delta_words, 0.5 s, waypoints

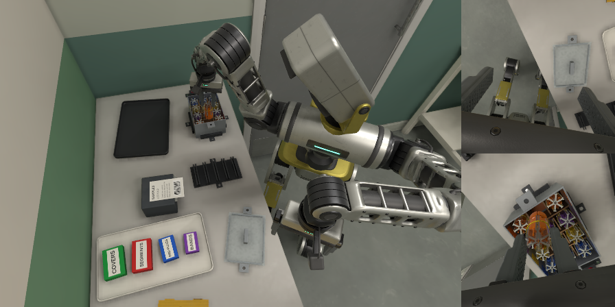R -75 762 777, 0 100 0, -100 0 10, 31. L 167 634 213, 0 100 0, -92 0 39, 110. Base. Camera 934, 1 81 58, 100 -1 0

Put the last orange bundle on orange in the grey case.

R down 33 close 4 L right 0 B500500500
